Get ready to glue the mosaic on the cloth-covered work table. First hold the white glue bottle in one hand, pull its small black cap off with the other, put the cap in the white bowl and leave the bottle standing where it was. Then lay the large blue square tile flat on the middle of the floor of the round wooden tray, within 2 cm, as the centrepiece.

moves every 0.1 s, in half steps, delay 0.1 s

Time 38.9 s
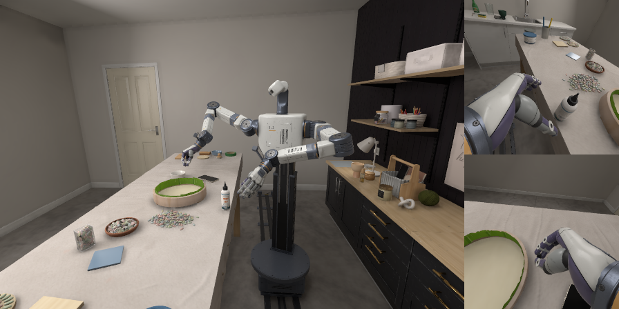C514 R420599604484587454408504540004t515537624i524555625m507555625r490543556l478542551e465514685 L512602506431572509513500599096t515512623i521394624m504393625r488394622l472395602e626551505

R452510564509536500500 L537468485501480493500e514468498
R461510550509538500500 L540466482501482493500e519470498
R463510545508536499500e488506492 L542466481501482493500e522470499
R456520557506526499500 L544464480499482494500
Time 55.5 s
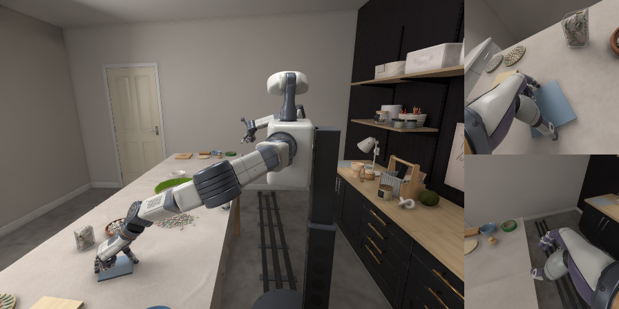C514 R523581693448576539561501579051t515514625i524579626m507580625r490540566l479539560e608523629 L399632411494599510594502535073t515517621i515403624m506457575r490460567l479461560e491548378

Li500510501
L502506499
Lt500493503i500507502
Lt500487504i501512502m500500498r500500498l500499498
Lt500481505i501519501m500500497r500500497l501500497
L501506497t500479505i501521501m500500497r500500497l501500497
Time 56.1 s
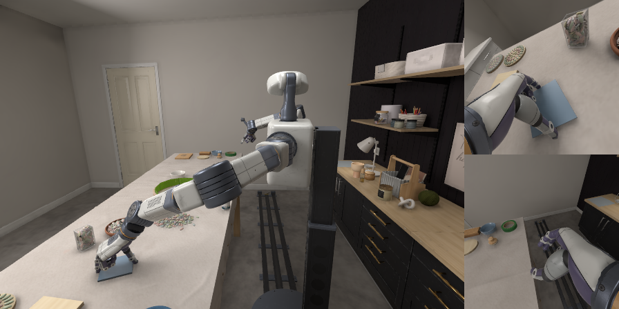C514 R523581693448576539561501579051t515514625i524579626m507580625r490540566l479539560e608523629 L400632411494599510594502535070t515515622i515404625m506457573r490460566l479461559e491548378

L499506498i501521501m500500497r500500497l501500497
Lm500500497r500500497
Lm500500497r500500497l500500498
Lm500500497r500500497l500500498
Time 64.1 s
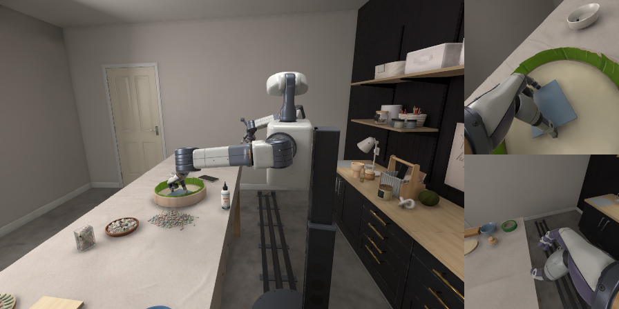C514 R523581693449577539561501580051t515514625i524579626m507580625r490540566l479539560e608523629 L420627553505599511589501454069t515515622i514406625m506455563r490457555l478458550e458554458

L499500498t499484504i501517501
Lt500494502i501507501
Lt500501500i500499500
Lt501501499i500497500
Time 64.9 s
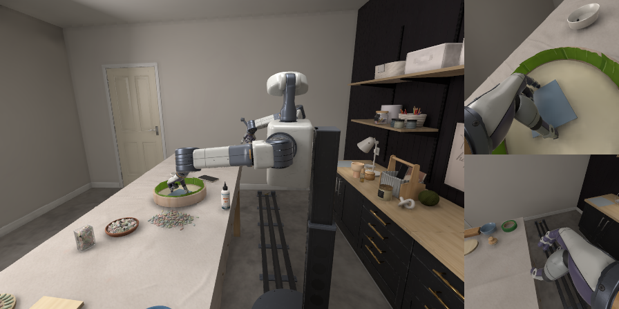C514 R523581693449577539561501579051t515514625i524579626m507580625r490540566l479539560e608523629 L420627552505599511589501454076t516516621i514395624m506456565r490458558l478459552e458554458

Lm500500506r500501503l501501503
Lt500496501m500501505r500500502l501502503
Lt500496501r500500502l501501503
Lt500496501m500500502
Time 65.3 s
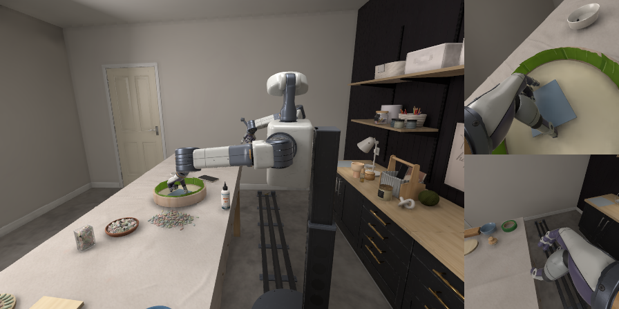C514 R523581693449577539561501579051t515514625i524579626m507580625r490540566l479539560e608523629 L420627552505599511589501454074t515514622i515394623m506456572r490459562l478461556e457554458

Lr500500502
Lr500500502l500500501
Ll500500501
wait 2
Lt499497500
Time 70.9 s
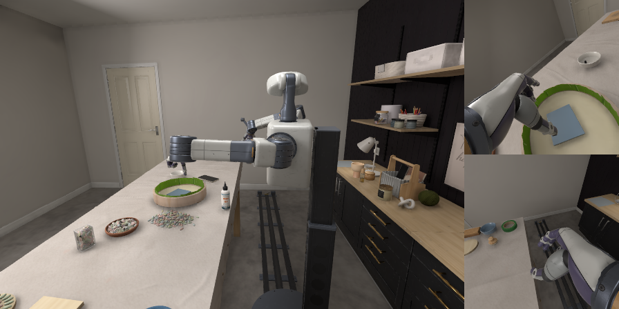C514 R523581693449577539561501579051t515514625i524579626m507580625r490540566l479539560e608523629 L420593552486595528586525456072t515512623i515394624m506457574r490460566l479461559e457540446

hold
hold
hold
hold
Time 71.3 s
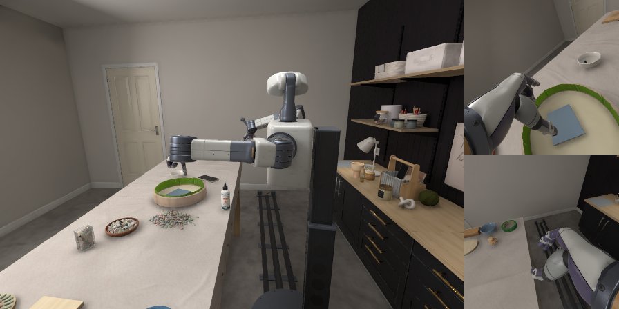C514 R523581693449577539561501579051t515514625i524579626m507580625r490540566l479539560e608523629 L420593552486595528586525456072t515512623i515394624m506457574r490460566l479461559e457540446

hold
hold
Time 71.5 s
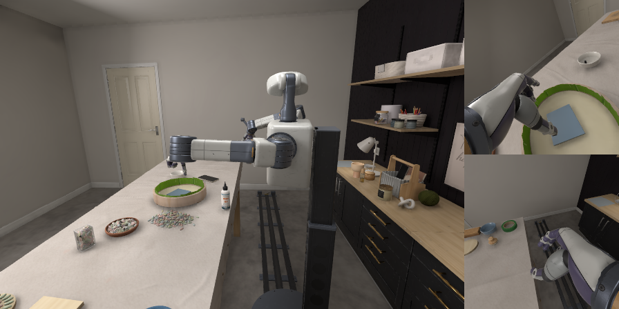C514 R523581693449577539561501579051t515514625i524579626m507580625r490540566l479539560e608523629 L420593552486595528586525456072t515512623i515394624m506457574r490460566l479461559e457540446

hold
hold
hold
hold
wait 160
done
